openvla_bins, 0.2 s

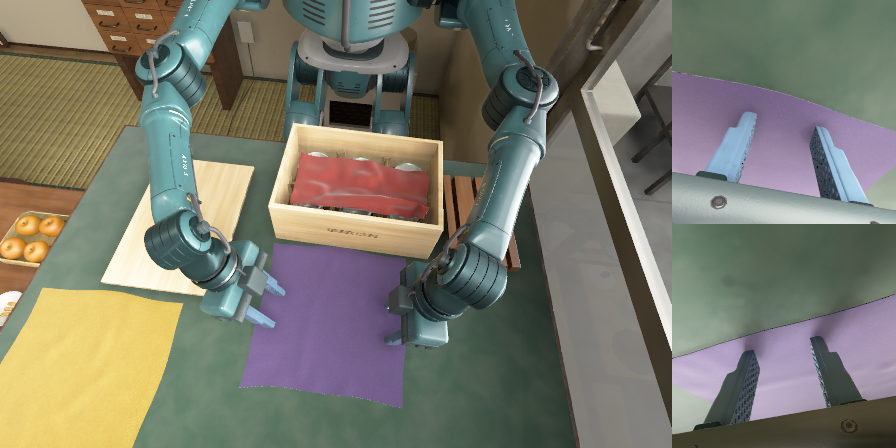R -107 137 600, 43 56 71, 23 -83 51, 45. L 93 161 591, -31 48 82, -7 85 -53, 47. Base. Camera 1342, 2 -52 -85

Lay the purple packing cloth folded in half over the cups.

128 128 129 128 128 128 104 128 128 129 128 128 128 110 128 128 128
